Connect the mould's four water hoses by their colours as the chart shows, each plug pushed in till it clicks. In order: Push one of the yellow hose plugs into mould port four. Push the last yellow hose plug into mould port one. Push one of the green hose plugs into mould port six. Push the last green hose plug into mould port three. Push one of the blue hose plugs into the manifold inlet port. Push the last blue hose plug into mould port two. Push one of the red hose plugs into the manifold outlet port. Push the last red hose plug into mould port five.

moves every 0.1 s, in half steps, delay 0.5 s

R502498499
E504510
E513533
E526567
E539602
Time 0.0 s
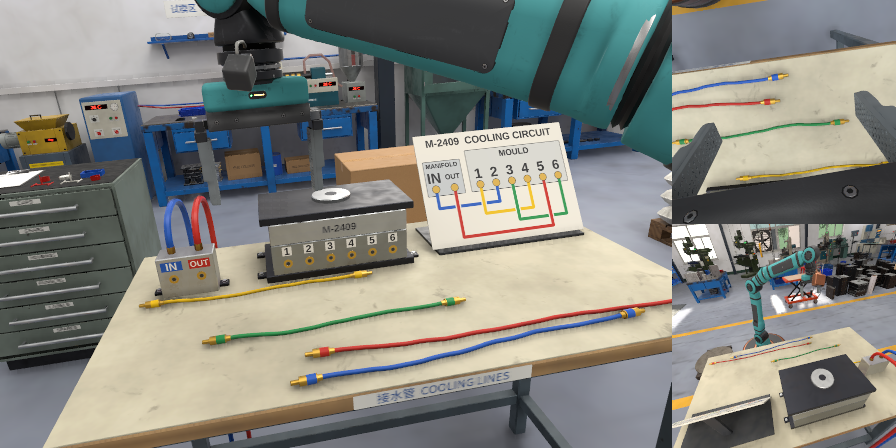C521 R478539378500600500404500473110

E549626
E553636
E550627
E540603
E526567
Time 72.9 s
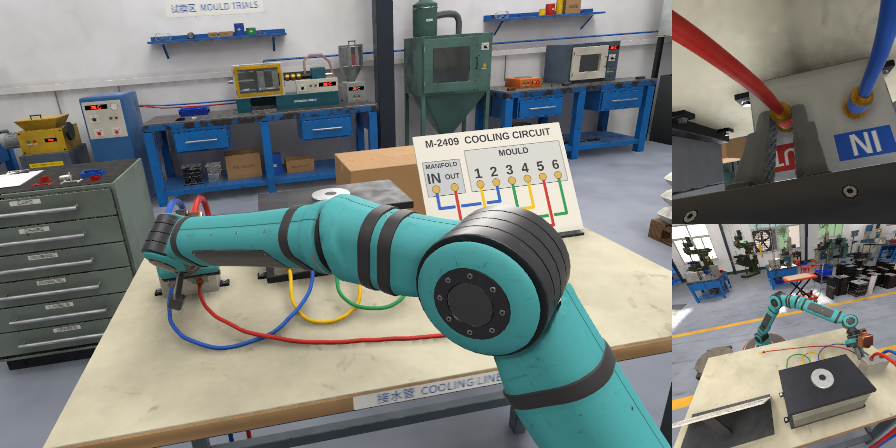C521 R418612470487568572402500483015

hold
hold
hold
R505496493498502498516
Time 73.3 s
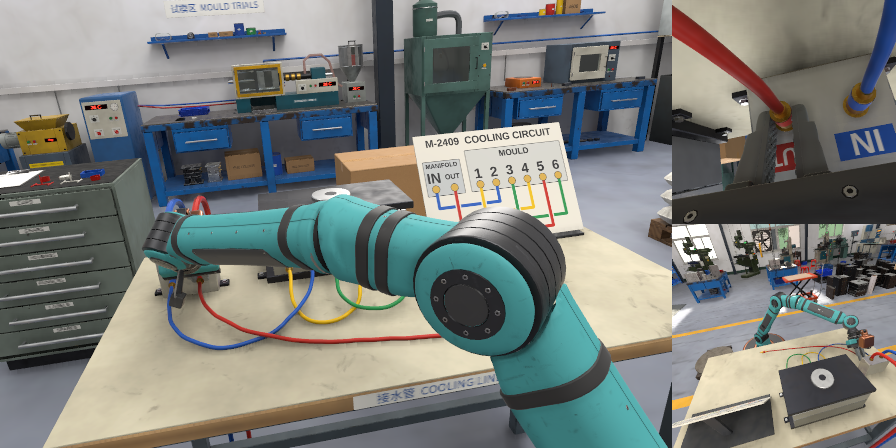C521 R418612471487568573402500482014

hold
hold
hold
R502496498
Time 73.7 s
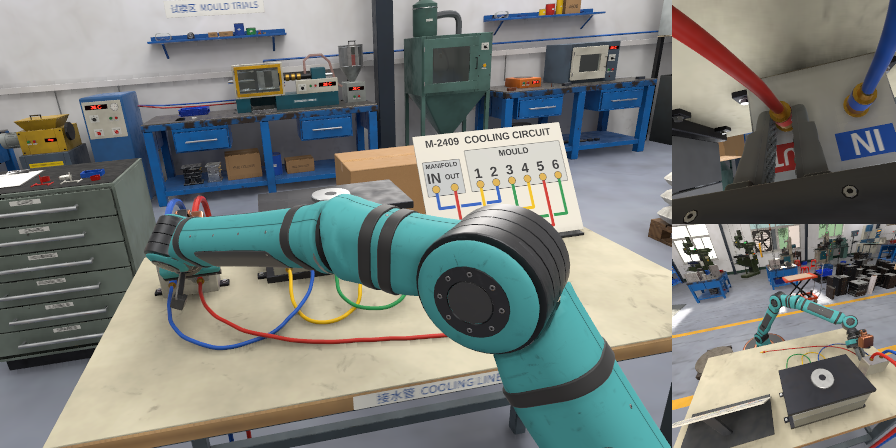C521 R418612471486566574402499482014

R506480487500506500500
R515464472500512502500
R540446454500522502500
R570442440500532500500
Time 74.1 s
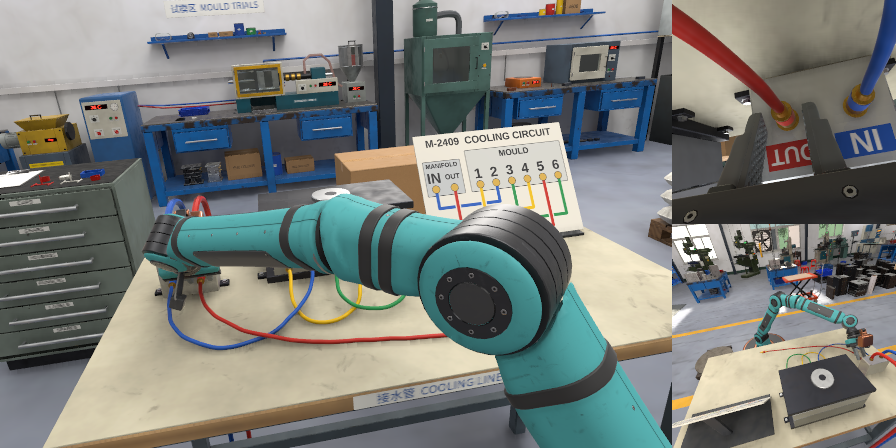C521 R418612470487567573402500482030

R609452439500538500500
R635472443500540500500
R654490451500540500500
R661500453500540500500
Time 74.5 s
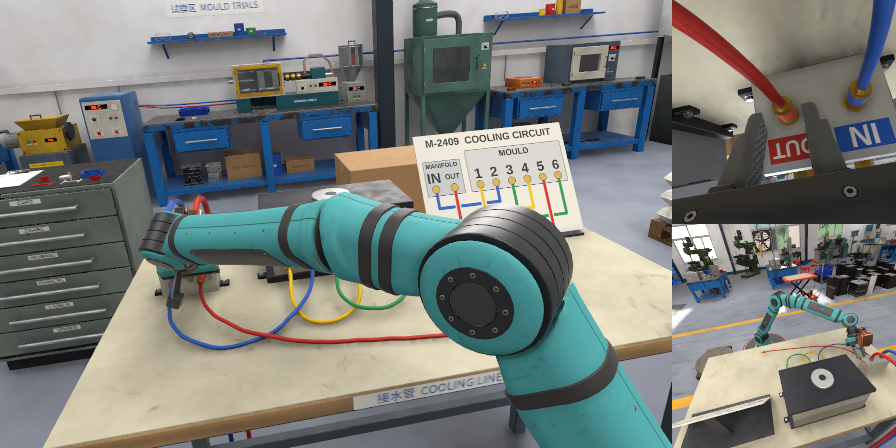C521 R419609468489567573401500486030

R663502454500540498500
R665504453500540498500
R667504454500540498500
R666504454500542498500
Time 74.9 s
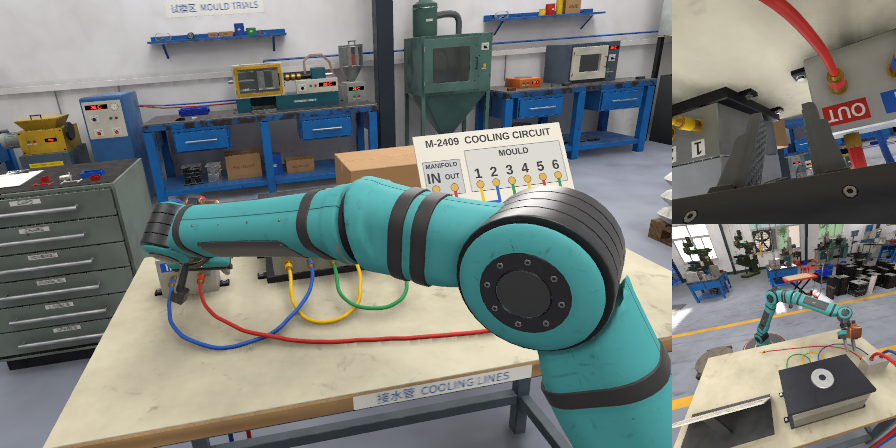C521 R435603459503567574400499505030

R665502453499542498500
R663502452500542500500
R664504452500540500500
R666504453500540500500
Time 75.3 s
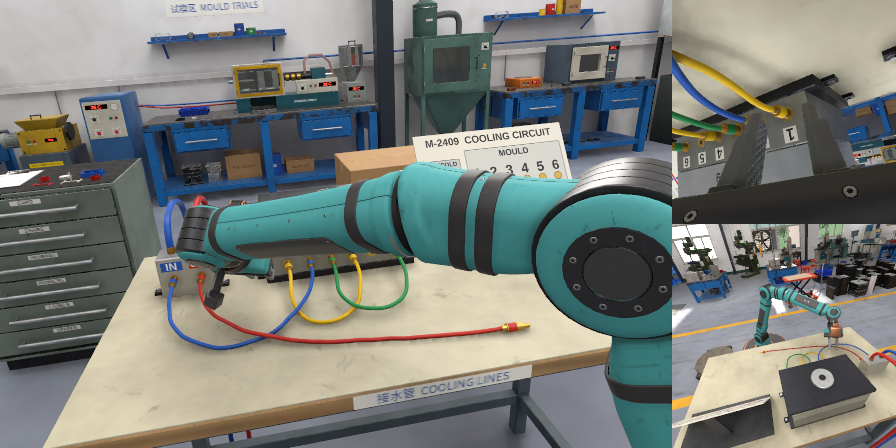C521 R459604452518567572403499525030

R665504452499540498500
R663502453499540498500
R663504452499540498500
R664504451497542500500
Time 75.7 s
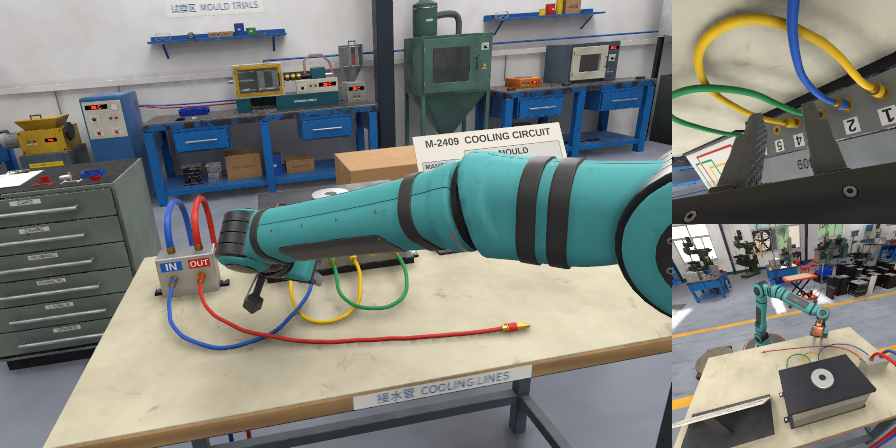C521 R487604444535567566412499547030

R665504450497542500500
R661504450499542499500
R661504449499540499500
R662504449500540500500
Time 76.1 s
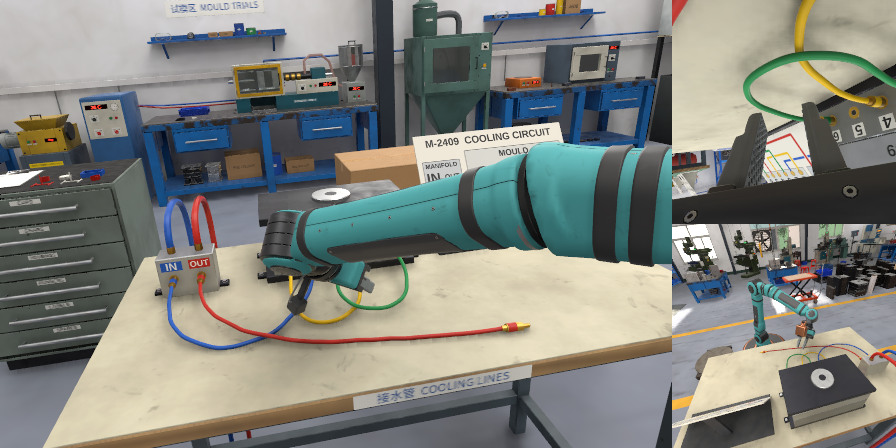C521 R512605437548567557424499564030

R659502450500540500500
R649504452500538500500
R626502460498532499500
R595502468498524499500
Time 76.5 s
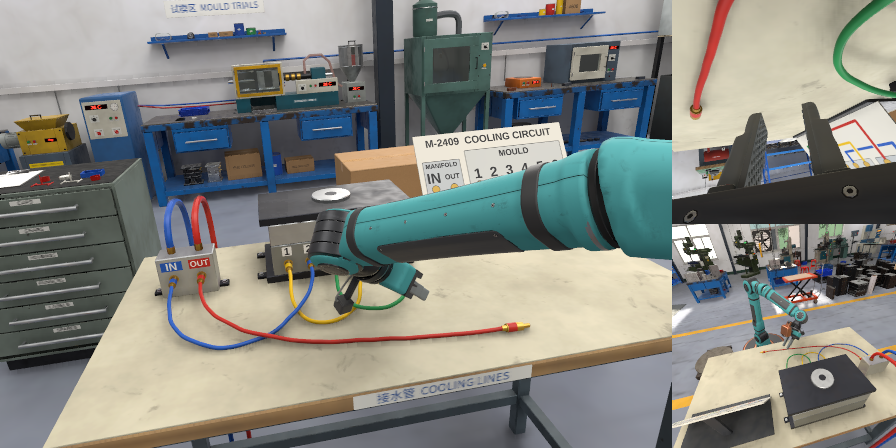C521 R534606431558567547437500578030

R559500480
R531500490501508498500
hold
hold
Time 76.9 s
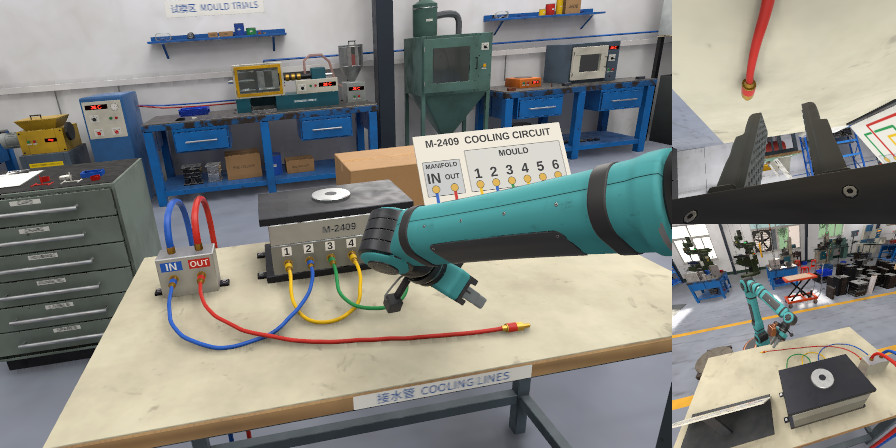C521 R560607423566567533456499590030

hold
hold
hold
R501498498
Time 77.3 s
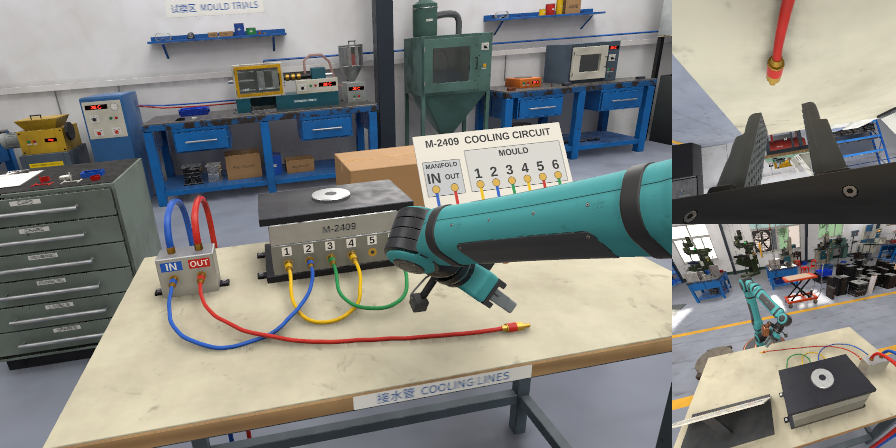C521 R567607421569567529462500592030

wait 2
R508514501
R517530505499500502505
R529552510
R532566511
R529566508500500500500
R522554505
R513534501
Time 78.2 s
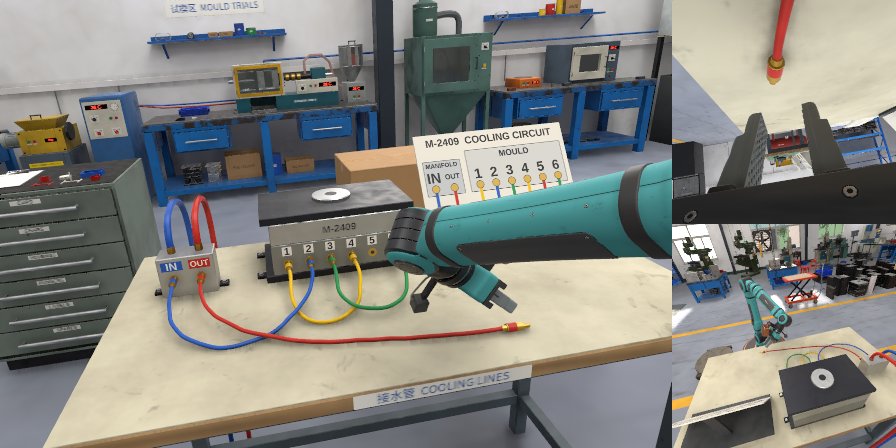C521 R568608421569567529462500593030

hold
hold
R501500498500500500465
hold
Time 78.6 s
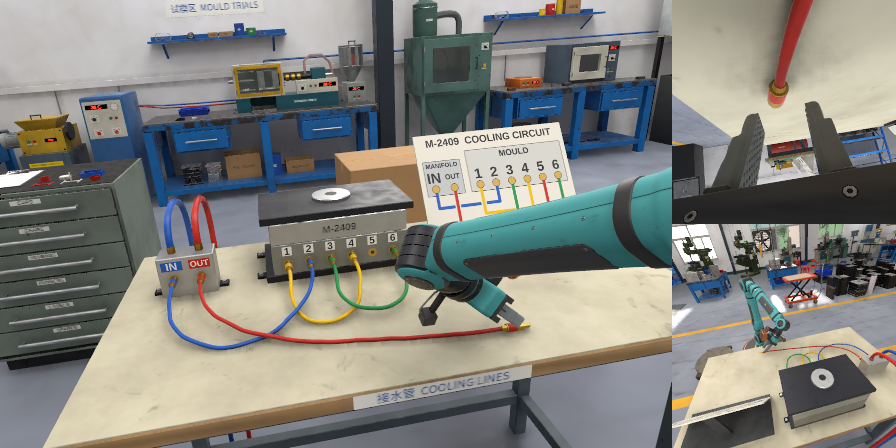C521 R572617423569567528462500593035

hold
hold
hold
hold
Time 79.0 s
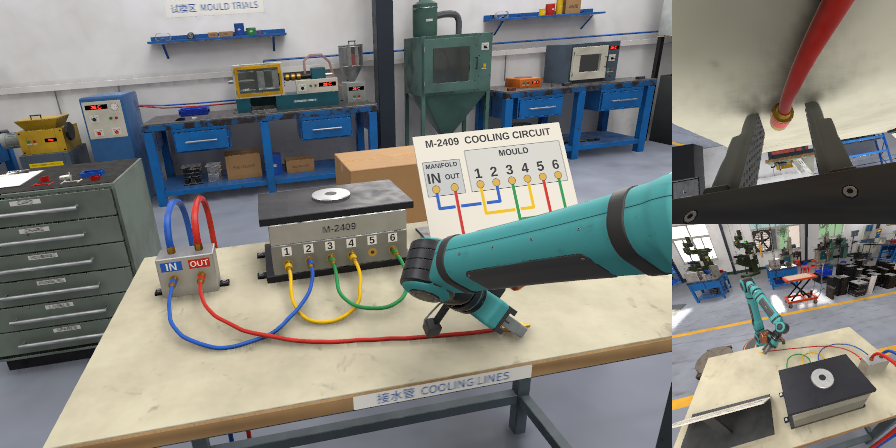C521 R573621423569567528462500593035

R496482505500496500500
R488462514500490500500
R473432528500480500500
R460408542500470500500
R446406555502460501500
R438416565502454501500
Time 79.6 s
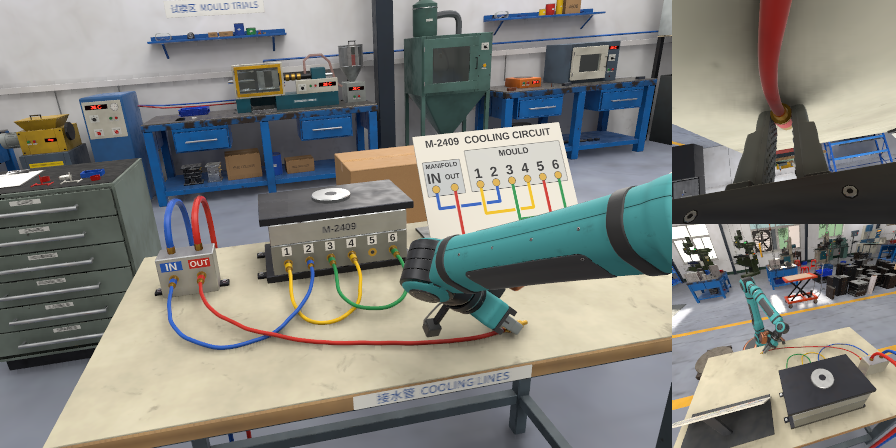C521 R573621423569567528462500593014

R431440571502450501500
R427462574502448501500
R425480576502448501500
R423492576502446501500
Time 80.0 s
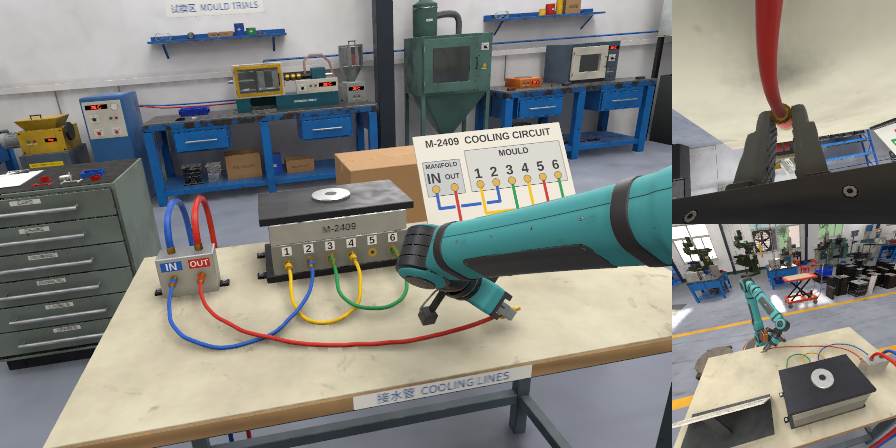C521 R570614426566567533455500589014

R422496575501446501500
R423500573501446502500
R423500573501448502500
R423500572501448502500
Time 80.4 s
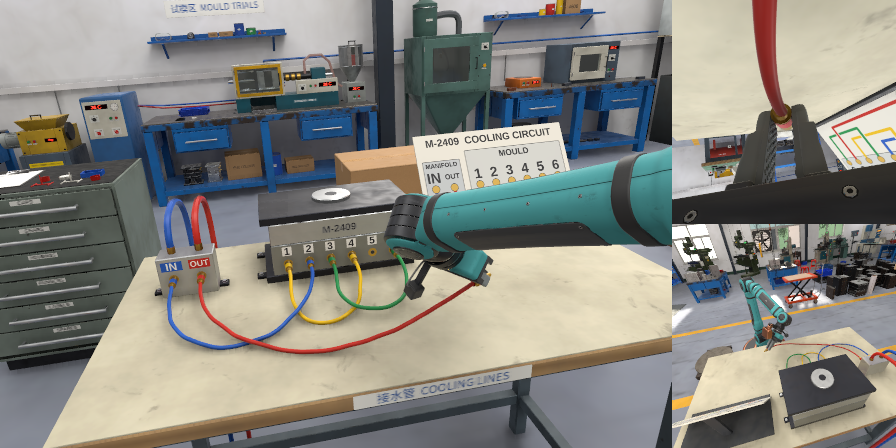C521 R560603437556567548434500576014

R422500573501448502500
R423502572503446501500
R423500571503446501500
R421500571503446501500
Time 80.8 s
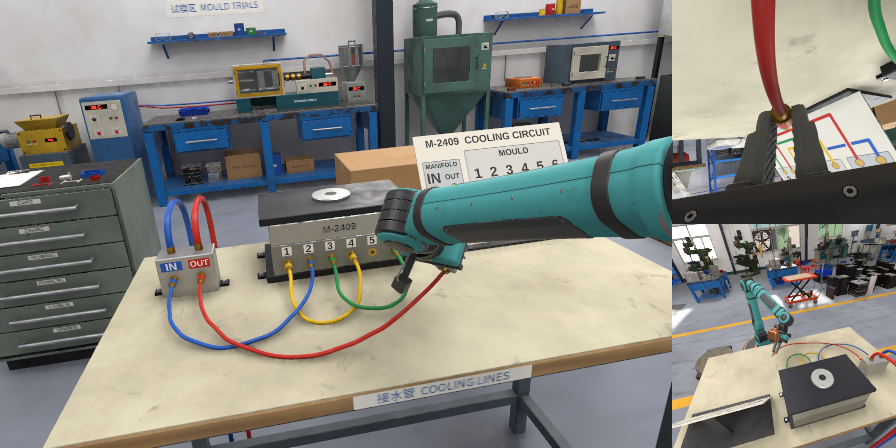C521 R546602450538567563414500552014

R422504570500448502500
R426508569500448502500
R437530562500452502500
R453548557502458502500
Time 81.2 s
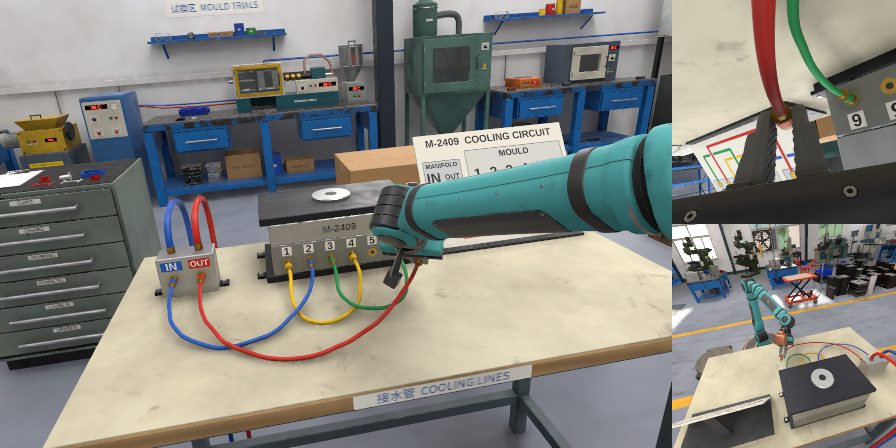C521 R535603460522567571405500530014

R468552549502472502500
R482542544502482502500
R492524531
R497510518500496500500
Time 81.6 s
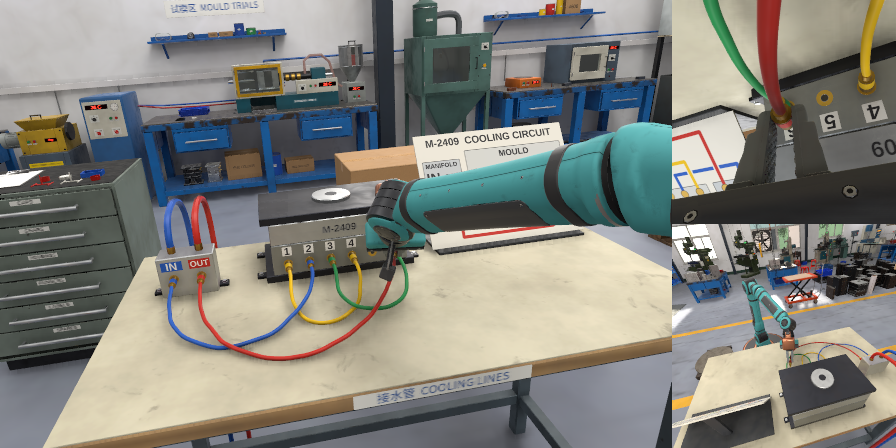C521 R523604471502567574400500502014

hold
hold
hold
R501498504
